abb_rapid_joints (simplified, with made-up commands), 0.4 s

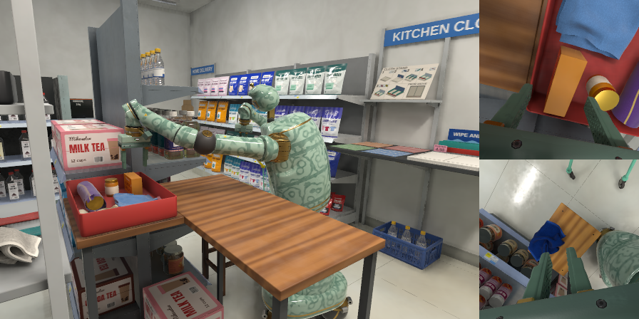R joints 158 94 -100 138 -143 162 65, 361 -397 110, 7 -11 -99, -100 -2 -7, 21. L joints 117 33 -61 43 126 -141 17, 713 378 121, 8 -6 -99, 71 71 1, 70. Torso joints 106. Base. Camera 183 1439 374, 10 -97 -20, -99 -11 2
T_ROB_R: MoveAbsJ [158.4,93.6,-100.1,138.2,-143.4,161.6,64.5], v10, fine, tool0;
T_ROB_R: g_MoveTo 21.1;
T_ROB_L: MoveAbsJ [117.3,33.0,-60.6,42.5,126.0,-141.2,16.9], v10, fine, tool0;
T_ROB_L: g_MoveTo 70.5;
Set_torso [105.6];
Set_base [0.0,0.0,0.0];

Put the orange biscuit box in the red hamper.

T_ROB_R: MoveAbsJ [158.4,93.6,-100.2,138.2,-143.3,161.5,64.5], v10, fine, tool0;
T_ROB_L: MoveAbsJ [119.5,47.0,-65.7,68.8,137.9,-139.8,44.1], v300, fine, tool0;
T_ROB_L: g_MoveTo 76.5;
